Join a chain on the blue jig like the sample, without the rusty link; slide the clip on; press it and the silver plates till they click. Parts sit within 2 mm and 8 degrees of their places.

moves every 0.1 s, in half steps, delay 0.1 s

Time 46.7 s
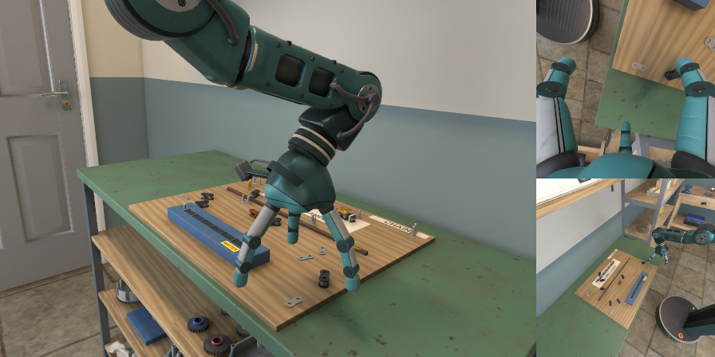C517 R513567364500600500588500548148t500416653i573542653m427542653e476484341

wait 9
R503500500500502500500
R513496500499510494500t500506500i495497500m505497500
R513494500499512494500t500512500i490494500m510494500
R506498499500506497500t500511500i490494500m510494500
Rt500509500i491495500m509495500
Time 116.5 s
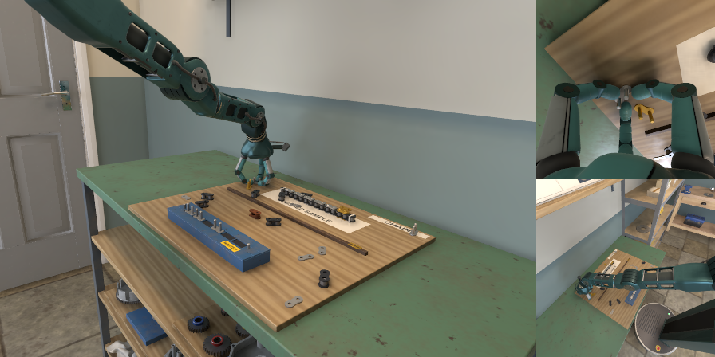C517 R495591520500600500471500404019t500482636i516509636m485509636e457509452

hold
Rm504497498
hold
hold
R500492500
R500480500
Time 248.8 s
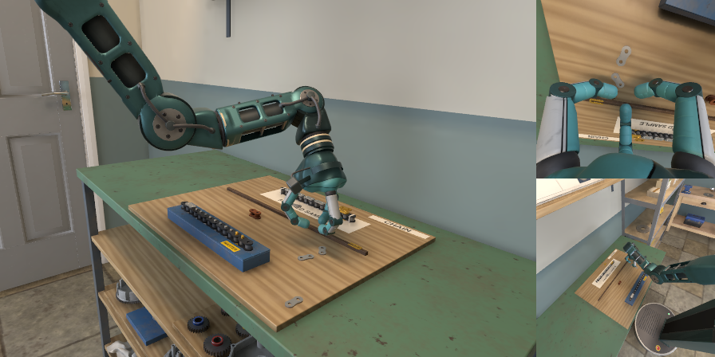C517 R530579415503600505462497592027t500478636i519511636m481511636e458525406

R511526496
R502516501
hold
hold
R500500500
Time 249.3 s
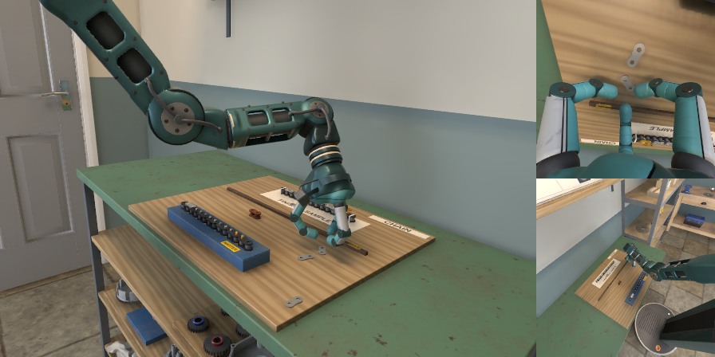C517 R532583414504600504464497593027t500478636i519511636m481511636e462522406

R500502500
R500514500
R500524500500502500500
R500528500
R500526500
R500520500
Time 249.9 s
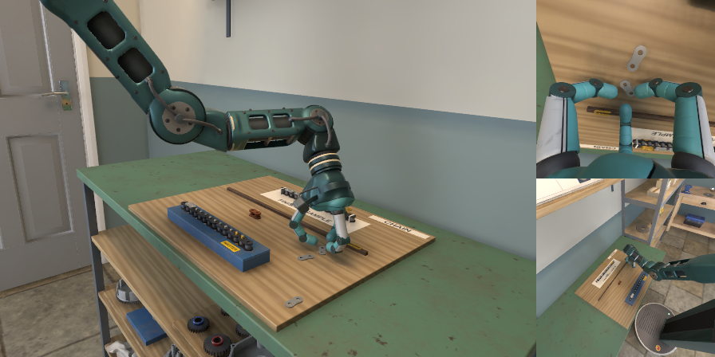C517 R532588414504600504465497594027t500478636i519511636m481511636e463522406

R500512500
R500506500
hold
Rt500499501i500500501
Rt500502501i498499501m502499500
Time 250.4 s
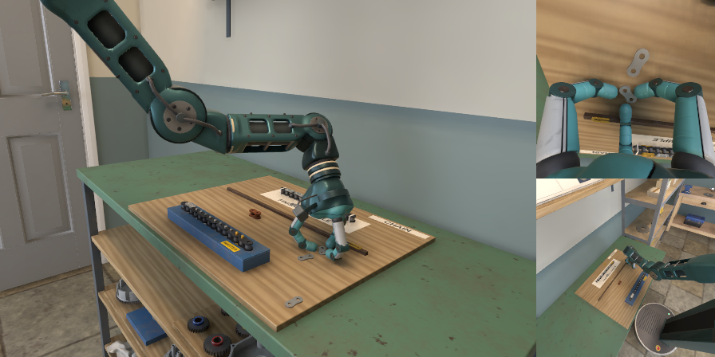C517 R533590414504600504465497594027t500478636i519511636m481511636e463522406

Rt500505501i496498501m504498500
hold
Rt500504500i496498500m504498500
Rt500504500i496498500m504498500
Rt500499499i499499499m501499499
Rt500501498i496498497m504498497
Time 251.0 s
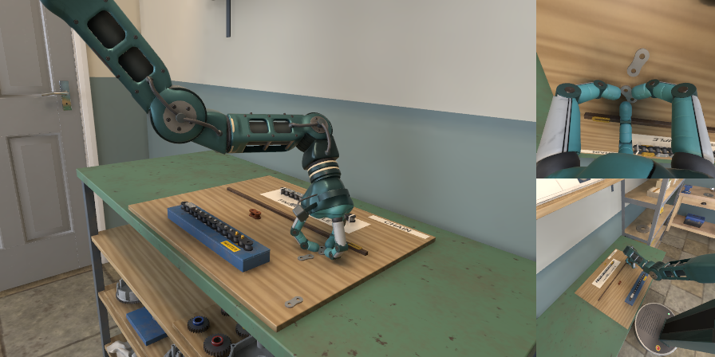C517 R533590414504600504465498594019t500483637i516509637m485509637e463522406

Rt500502497
Rt500502499
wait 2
R499492502
R499480502
R494452501500496500500i495497498
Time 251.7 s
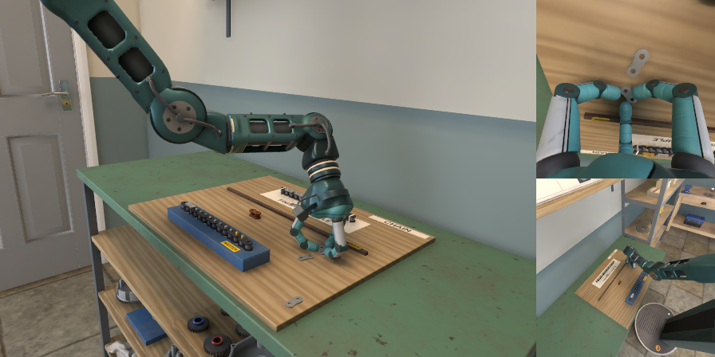C517 R532590414504600504465497594019t500483636i516509636m485509636e462522406

R480432503500492500500
R441444511500476500500
R402468516499460502500
R378486517499450502500i495497497
R371496520500446503500
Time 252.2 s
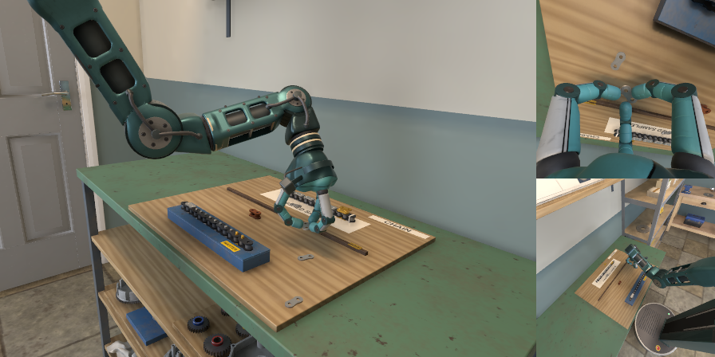C517 R521577416504600505449498586019t500483636i516509637m485509636e449530403

R371502520500444503500
R378502517502444501500
R395500515502448501500
R413502514502456501500
R441504511502470501500
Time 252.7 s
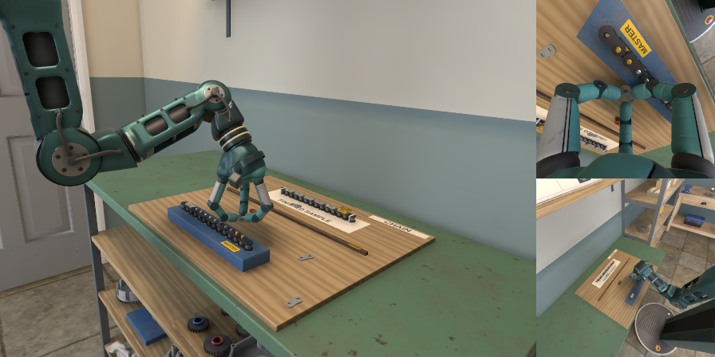C517 R488576421501600506414498550019t500483636i516509637m485509636e420538391

R466506504502482501500
R486504502i495497496
hold
hold
R500500500499498502500
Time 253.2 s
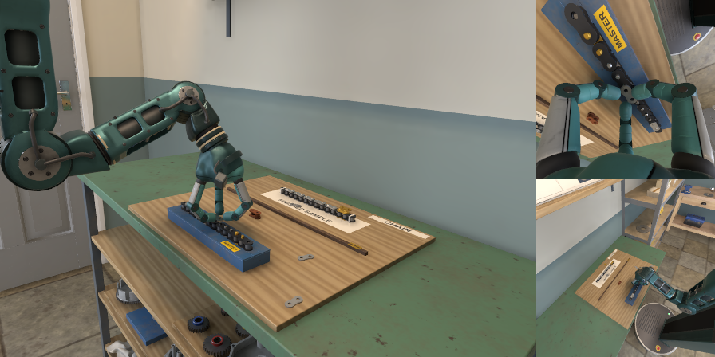C517 R479577422500600506407497536019t500483636i516509636m485509636e412538386

hold
R500500500500500500500
hold
R500502500
R500506500
R500508500
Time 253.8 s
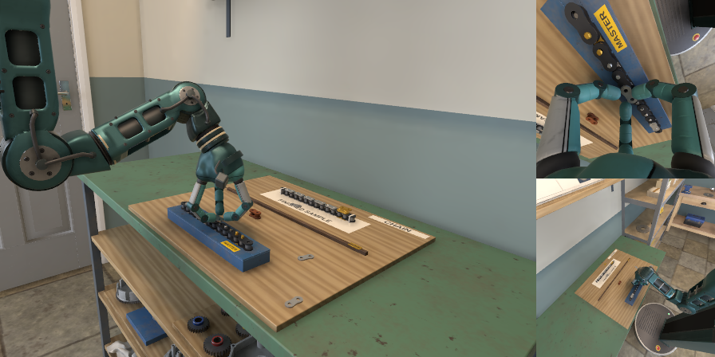C517 R479578422499600506407497536019t500483636i516509636m485509636e413538386

R500508500
R500508500
R500506500
R500504500
Rt500501499i496498497m503499498
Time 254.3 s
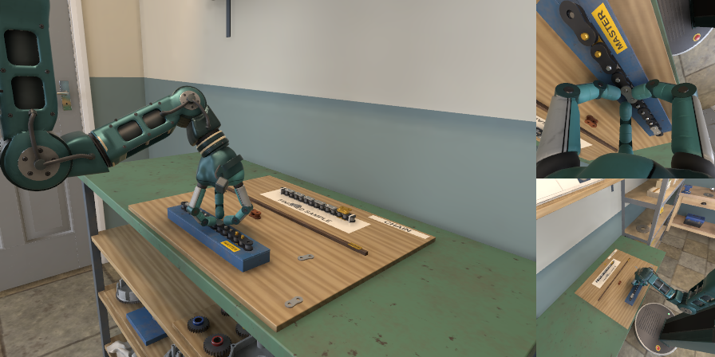C517 R479579422499600506407497536019t500483636i516509636m485509636e412538386

Ri499499500m501500500
Rt500499500i501500500m499500500
Rt500498500i501501500m499501500
Rt500497500i502501500m498501500
Rt500497500m498501500
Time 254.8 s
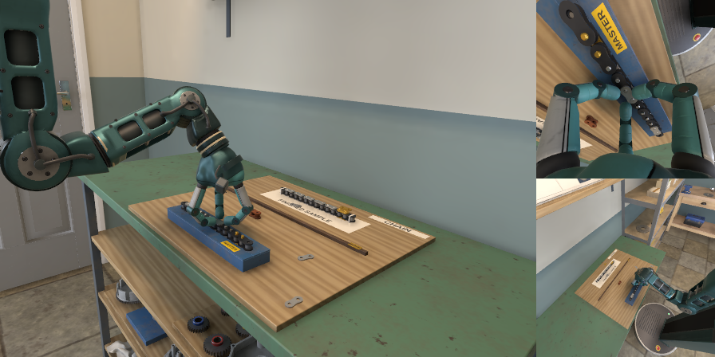C517 R479580422499600506407497536021t500482636i517510636m484509636e412538386

Rm498501500
hold
hold
Rt500499501
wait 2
R500480500
R500460500501502498500t500499500i501501500m499501500
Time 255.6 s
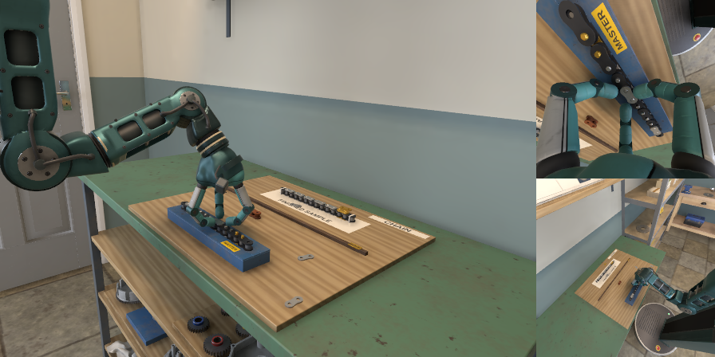C517 R479580422499600506407497536025t500479637i518510636m482510637e412538386

R504450498502504497500
R515450494503510492500
R550466481505534486500
R582486469510558480500
R587496466513570477500
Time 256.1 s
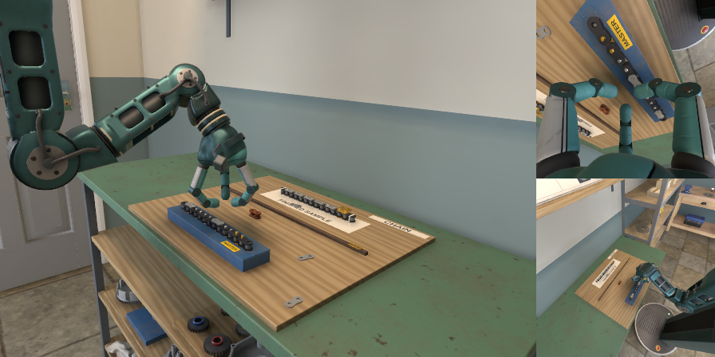C517 R487568420509599510415503553028t500478637i519511636m481511637e418538390

R578500467517572475500
R566502473521570476500
R554500479524570475500
R543500483527568475500
R537500485532566474500
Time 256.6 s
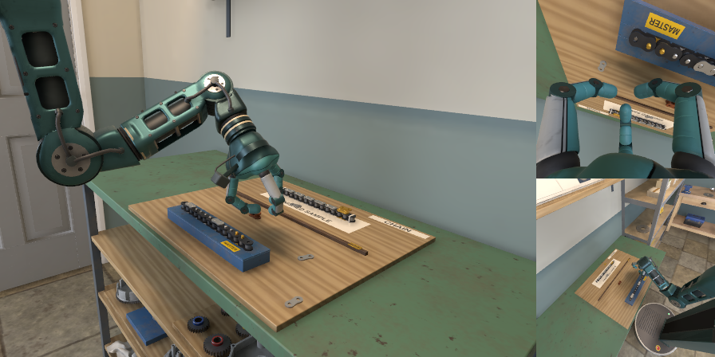C517 R505568413535593513461502592028t500478637i519511636m481511637e423537393

R531502486537566478500
R527502488541564483500
R523500490544562486500
R519500492546562490500
R518500493549560495500
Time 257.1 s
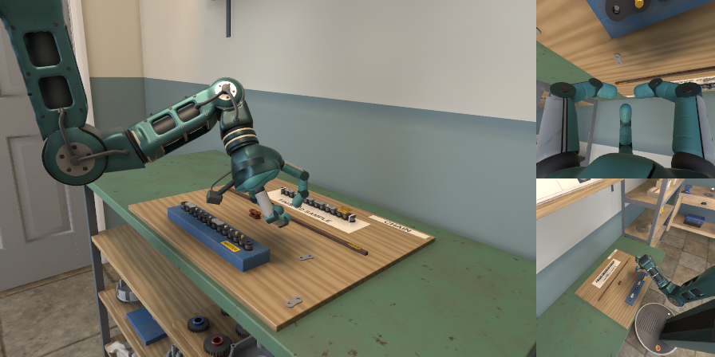C517 R515568409561578514524465590028t500478637i519511636m481511637e426537393

R516500495551558496500
R512502494551558499500
R512502494554558501500
R511502496554556506500
R511504496553556510500
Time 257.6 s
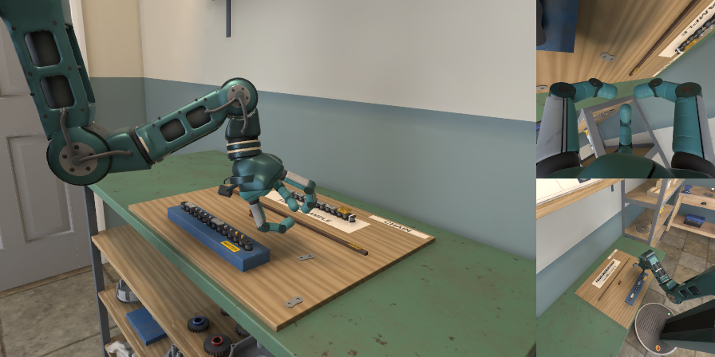C517 R518568408570571513560433544028t500478637i519511636m481511637e428537392

R511508496550556513500
R510510497551556516500
R508510499549556518500
R507512498549556518500
R505514496548558519500
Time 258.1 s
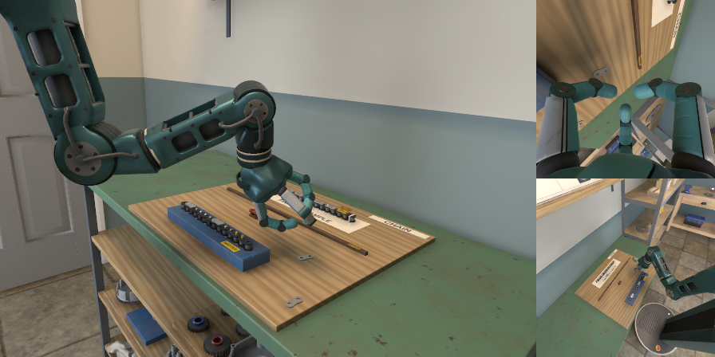C517 R521570407566574511574438474028t500478637i519511636m481511637e433536390

R507514498545558524500
R507516498536558532500
R508518499528554542500
R507516500516544555500
R508514499503532565500
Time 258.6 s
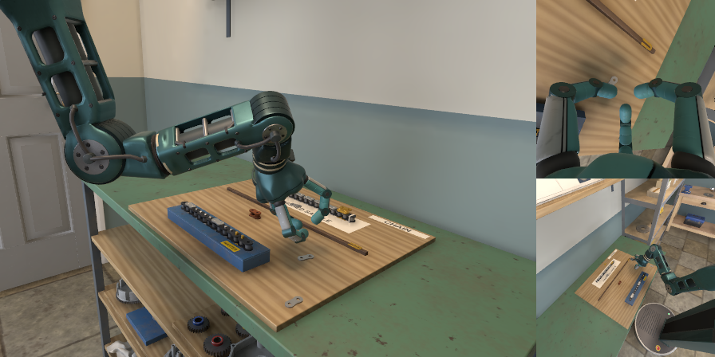C517 R522576406544590507553481417028t500478637i519511636m481511637e445533389

R510516500496524565500
R507520500496520555500
R502524501497512533500
R497528500
R496520499
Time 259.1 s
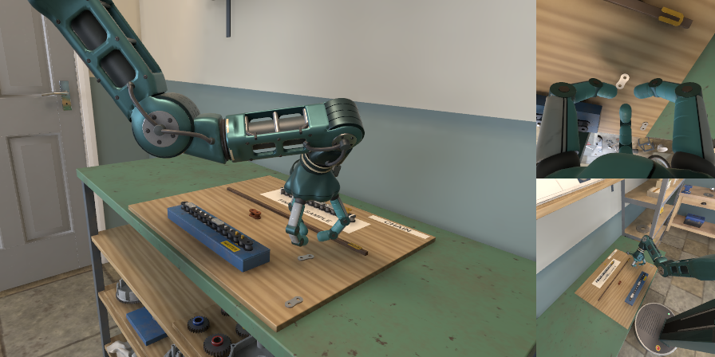C517 R523581406500600500541500409028t500478637i519511636m481511637e464523389

hold
hold
hold
R503514500
R501526498
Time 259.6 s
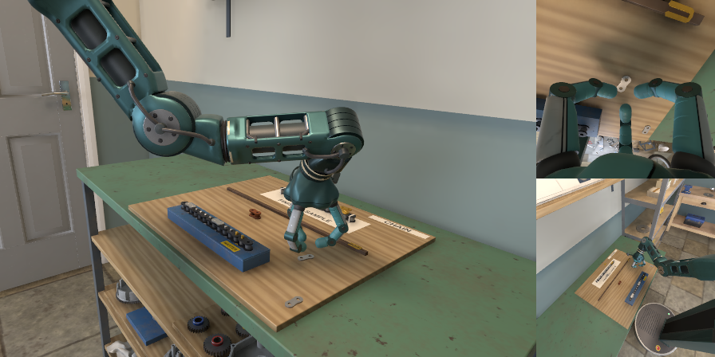C517 R523583406500600500541500409028t500478637i519511636m481511637e464523389

R500528500
R500526500
R500520500
R500514500
hold
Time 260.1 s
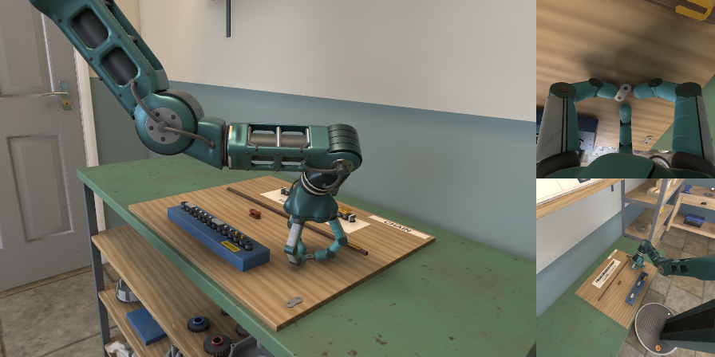C517 R523590406500600500541500409028t500478637i519511636m481511637e465523389

hold
Rt500503500i498499500m502499500
Rt500505500i496498500m504498500
hold
Rt500504500i496498500m504498500
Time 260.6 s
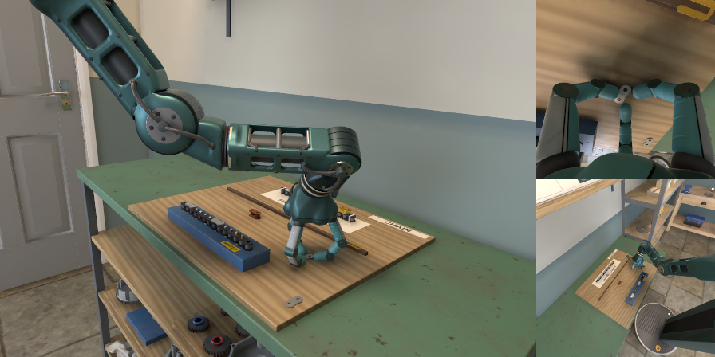C517 R523591406500600500541500409022t500481636i517510636m483510636e465523389

Rt500503500i496498500m504498500
Rt500500499i498499499m502499499
R500504500t500502498i496498497m504498497
hold
hold
hold
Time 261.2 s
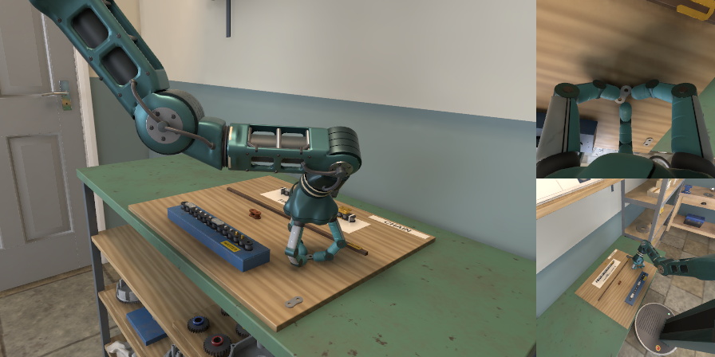C517 R523591406500600500541500409020t500482636i516509636m484509636e465523389

R499492502
R499480502
R496456502502504501500
R489438501502512501500
R466444504500534500500
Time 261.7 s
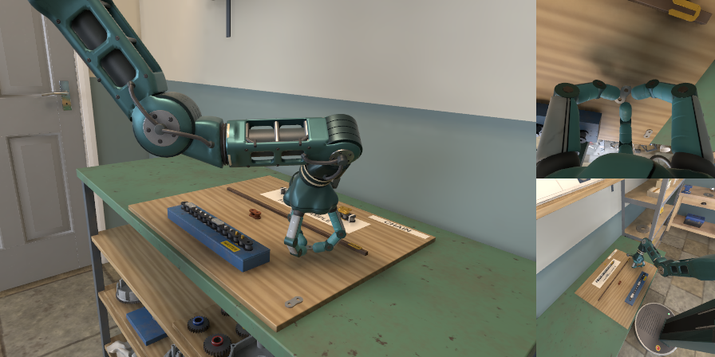C517 R522582406500600500537500407020t500482636i516509636m484509636e462524389

R440462512499556502500
R428480515499568502500
R424494517500570500500
R424500517500572500500
R425502516500572500500
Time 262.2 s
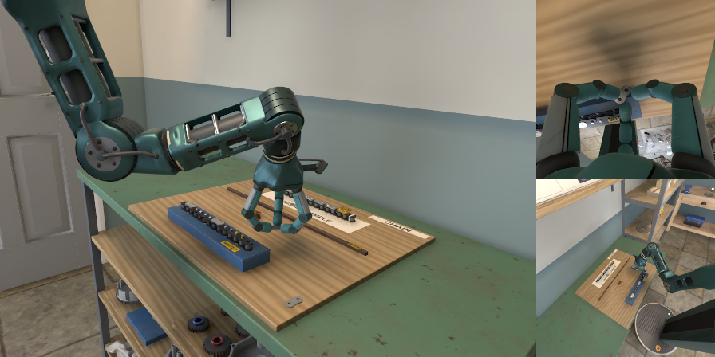C517 R505577409500600500484500401020t500482636i516509636m484509636e442534390

R428502515500568500500
R429500514500564500500
R437500512500556500500
R450500512500544500500
R467502507500530500500
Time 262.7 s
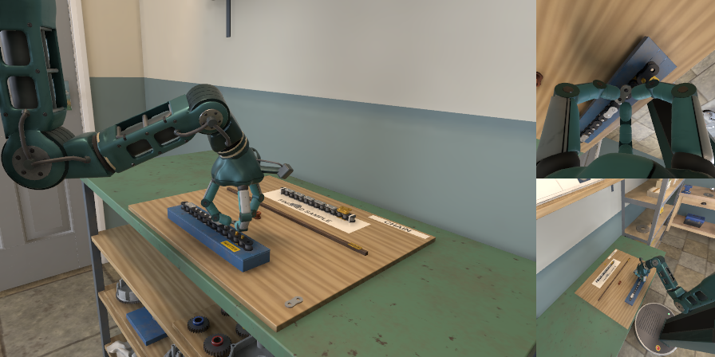C517 R487577413500600500432500427020t500482636i516509636m484509636e414538389

R482506504500516500500
R493504502500506500500
hold
hold
hold
R498504499
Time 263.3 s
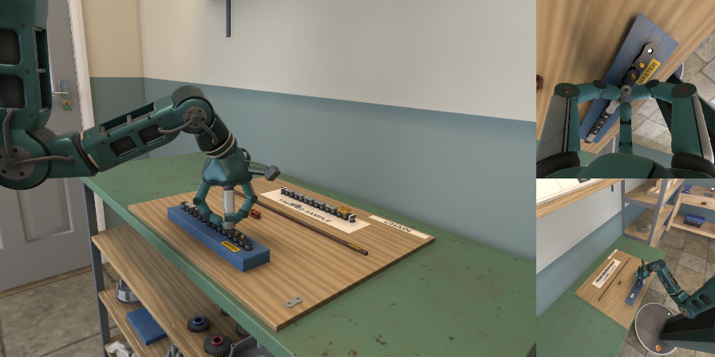C517 R483577414500600500424500435020t500482636i516509636m484509636e408537387

R498506499502502501500
R498508499
R500508500
R500508500
R500506500
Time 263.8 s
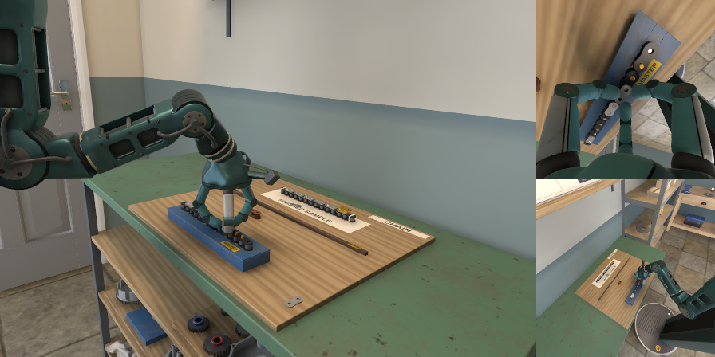C517 R483579414500600501423500436020t500482636i516509636m484509636e407537387

R500504500
Rt500501499i497498498m503498498
Ri499499499m501499499
Rt500499500i501500500m499500500
Ri501501500m499501500
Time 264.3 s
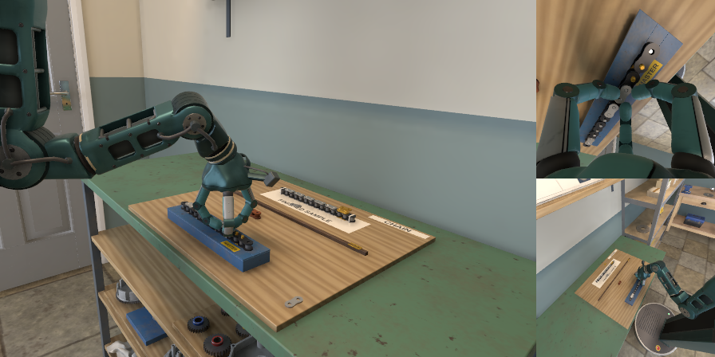C517 R483580414500600500423500436020t500482636i516509636m484509636e407537387

Rt500498500i502501500m498501500
Rt500498500
hold
hold
Rt500499500
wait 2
R500490500
R502482497t500499500i502501500m499501500
R517484478498510499500
